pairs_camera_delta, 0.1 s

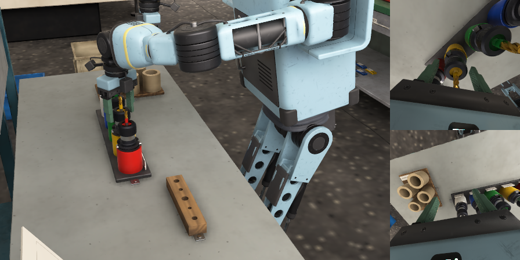R -149 -281 1530, -1 88 48, 30 46 -84, 80. L -216 -51 1312, 0 88 48, 60 -39 70, 73. Base. Camera 727, 0 -88 -48

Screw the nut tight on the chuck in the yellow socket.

R: position x=+0 y=+0 z=+0 | L: position x=+0 y=-6 z=-3 | base forward=+0 left=+0 turn_left=+0.0
